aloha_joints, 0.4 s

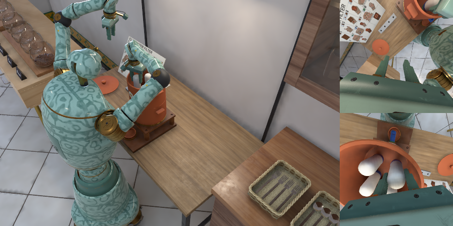R joints 125 4 -94 92 -98 106 -152, 411 50 380, 0 0 -100, -41 91 0, 41. L joints 162 40 -117 89 -109 150 -76, 409 268 569, -6 10 -99, -85 -52 0, 39. Torso joints 277. Base. Camera -256 -1067 1429, 44 54 -72, 77 -64 -1
[2.820, 0.697, -2.048, 1.561, -1.900, 2.616, -1.323, 0.36, 2.186, 0.075, -1.634, 1.605, -1.717, 1.856, -2.648, 0.38, 0.277, 0.000, 0.000, 0.000]

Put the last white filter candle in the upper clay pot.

[2.820, 0.697, -2.048, 1.563, -1.900, 2.617, -1.323, 0.36, 2.142, 0.079, -1.654, 1.642, -1.742, 1.802, -2.651, 0.32, 0.277, 0.000, 0.000, 0.000]
